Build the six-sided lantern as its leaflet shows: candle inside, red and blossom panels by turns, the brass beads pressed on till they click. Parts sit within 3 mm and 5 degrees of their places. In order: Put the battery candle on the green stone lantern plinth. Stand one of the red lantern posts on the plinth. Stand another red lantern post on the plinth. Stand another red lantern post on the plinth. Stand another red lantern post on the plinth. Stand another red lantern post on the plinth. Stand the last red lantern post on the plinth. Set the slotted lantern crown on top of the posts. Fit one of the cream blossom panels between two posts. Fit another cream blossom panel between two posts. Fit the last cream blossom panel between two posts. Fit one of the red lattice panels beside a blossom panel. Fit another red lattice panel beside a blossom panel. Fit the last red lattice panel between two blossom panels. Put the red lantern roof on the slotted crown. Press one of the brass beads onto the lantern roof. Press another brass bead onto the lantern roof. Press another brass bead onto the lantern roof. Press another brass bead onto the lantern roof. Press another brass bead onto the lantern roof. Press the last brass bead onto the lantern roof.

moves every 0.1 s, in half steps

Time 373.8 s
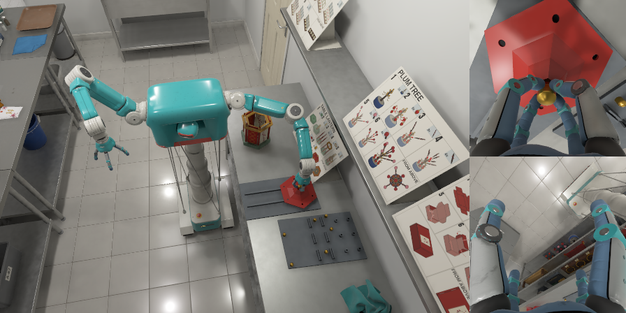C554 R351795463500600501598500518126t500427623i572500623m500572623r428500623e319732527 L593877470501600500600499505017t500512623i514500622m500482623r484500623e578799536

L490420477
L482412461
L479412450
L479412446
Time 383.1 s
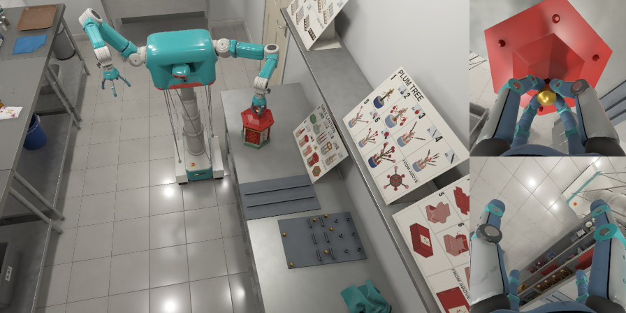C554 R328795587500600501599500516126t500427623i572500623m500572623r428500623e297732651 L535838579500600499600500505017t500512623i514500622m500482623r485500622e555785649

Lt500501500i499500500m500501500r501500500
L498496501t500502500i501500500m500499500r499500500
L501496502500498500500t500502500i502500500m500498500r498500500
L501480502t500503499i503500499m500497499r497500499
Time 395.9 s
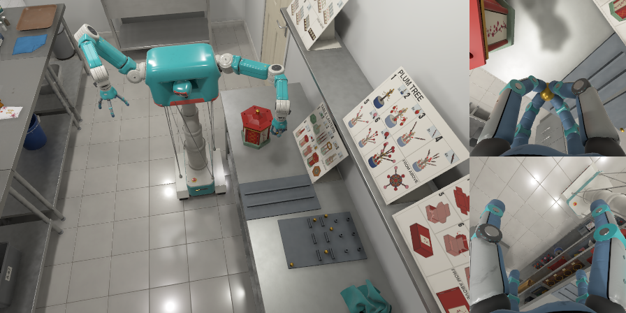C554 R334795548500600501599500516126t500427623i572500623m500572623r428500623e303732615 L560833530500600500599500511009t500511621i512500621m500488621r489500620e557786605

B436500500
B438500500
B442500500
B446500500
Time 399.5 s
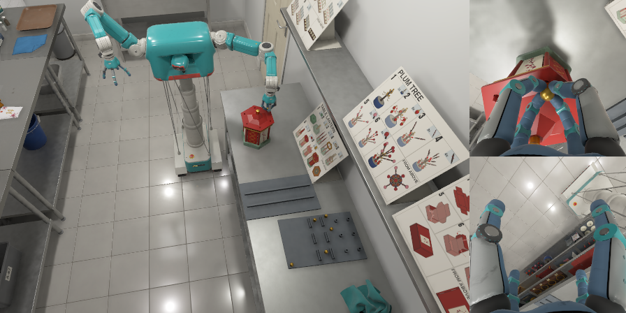C554 R324795610500600501599500516126t500427623i572500623m500572623r428500623e293732674 L552845592500600501599499510009t500511621i512500621m500488621r489500620e548791664

L500506500
L501510502
L501512502
L501512502
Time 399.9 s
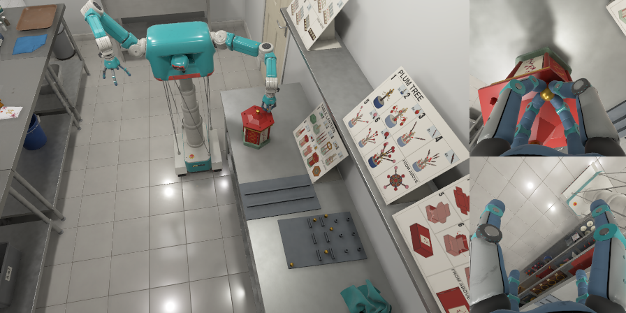C554 R324795610500600501599500516126t500427623i572500623m500572623r428500623e293732674 L552848592500600501599500510009t500511621i512500621m500488621r489500620e548792663

L501510502
L500512503
L501518502
L501522502
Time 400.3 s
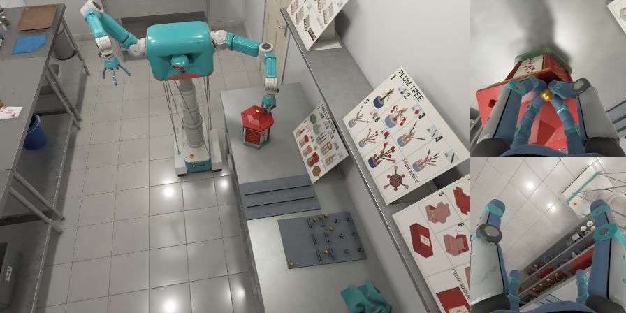C554 R323795610500600501599500516126t500427623i572500623m500572623r428500623e293732674 L552849592501600500599499510009t500511621i511500620m500488620r489500620e548793663

L501526502
L502528503t500466466i458500448m500543448r542500448
L502528503
L502530503
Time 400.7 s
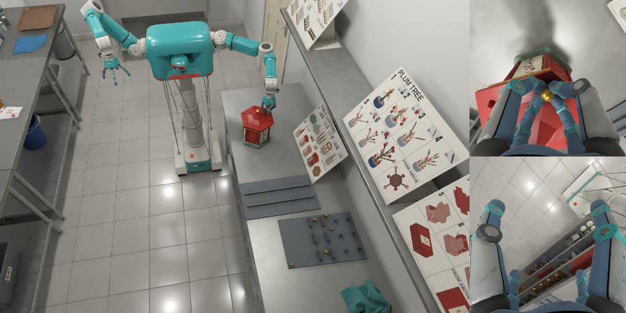C554 R323795611500600500599500516126t500427623i572500623m500572623r428500623e293732674 L552849592501600499599499510009t500510620i511500620m500488620r489500620e548793663

L502532503
hold
hold
L504516502503498500500t500480486i472500479m500529479r529500479
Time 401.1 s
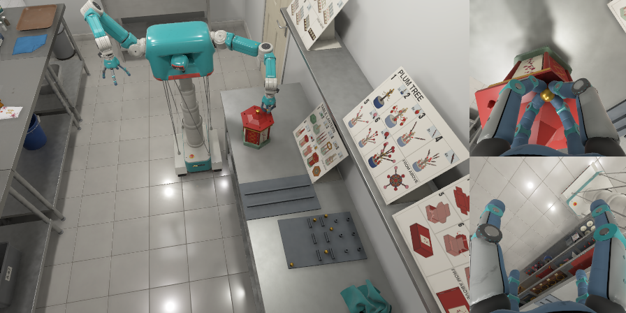C554 R323795611500600500599500516126t500427623i572500623m500572623r428500623e293732674 L551849592501600499599499510009t500510620i511500620m500488620r489500620e548793663

L504504502t500500501i499500500m500501500r501500500
L504502502503498500500t500501500i501500500m500499500r499500500
L502502503503496500500t500502500i502500500m500498500r498500500
L500500503500496500500t500503499i502500499m500498499r498500499
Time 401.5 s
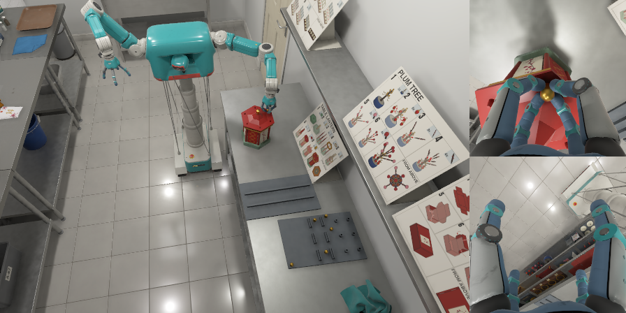C554 R324795610500600501599500516126t500427623i572500623m500572623r428500623e293732674 L552849592500600501599500512014t500513622i514500621m500486621r486500621e548793663

L500492503t500505500i505500500m500496500r495500500
L501468502500502500500t500508501i507500501m500494501r493500501
L496442501500504500500t500506502i506500502m500494502r493500502
L473426498500506500500
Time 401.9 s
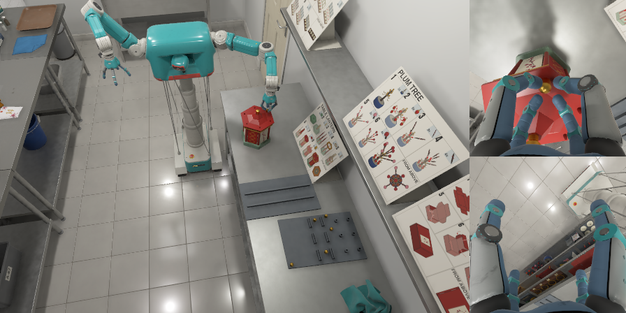C554 R324795610500600501599500516126t500427623i572500623m500572623r428500623e293732674 L552843592500600500599500512026t500520622i519500622m500480622r481500622e548790664

L450422493501506502500t500502501i502500501
L441426492503504500500
L440434493
L451448495500502500500
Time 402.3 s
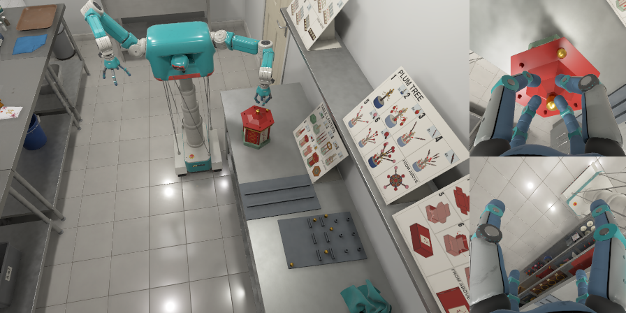C554 R324795610500600501599500516126t500427623i572500623m500572623r428500623e293732674 L541829590500600502600500509030t500522623i521500623m500478623r478500623e545785660

L465462497
L482480499501502502500
hold
hold
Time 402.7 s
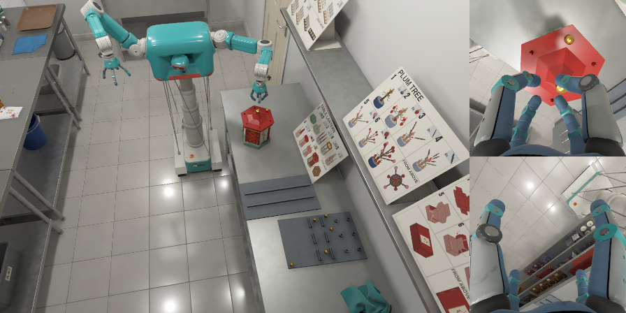C554 R324795610500600501599500516126t500427623i572500623m500572623r428500623e293732674 L535822589500600502600500507030t500522623i521500623m500478623r478500623e544783658

L500498503
hold
B503500500
B507500500
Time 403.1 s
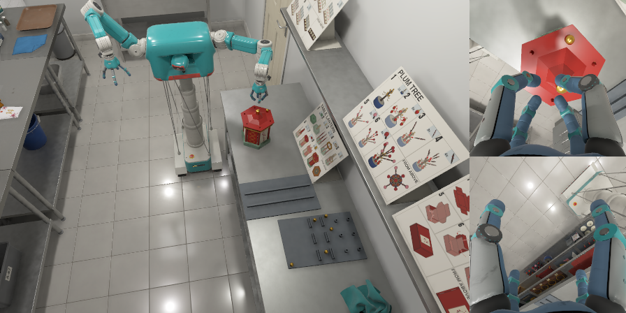C554 R324795610500600501599500516126t500427623i572500623m500572623r428500623e293732674 L535822589500600502600500507030t500522623i521500623m500478623r478500623e544783658

B512500500
B517500500
B522500500
B528500500
